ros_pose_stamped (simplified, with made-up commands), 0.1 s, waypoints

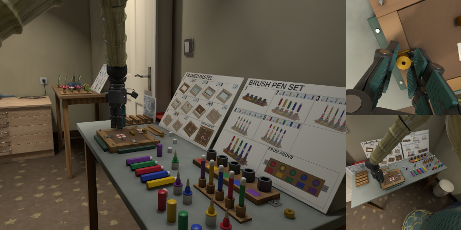R 668 134 851, 0 0 -100, -74 -68 0, 24. Camera 160 -872 1124, 61 76 -21, 78 -62 2
pose: {position: {x: 0.6683, y: 0.1342, z: 0.8510}, orientation: {x: -0.915, y: 0.403, z: 0.000, w: 0.000}}
gripper: {position: 0.0239}

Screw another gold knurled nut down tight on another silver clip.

pose: {position: {x: 0.6694, y: 0.1333, z: 0.8503}, orientation: {x: -0.999, y: -0.048, z: 0.001, w: 0.001}}
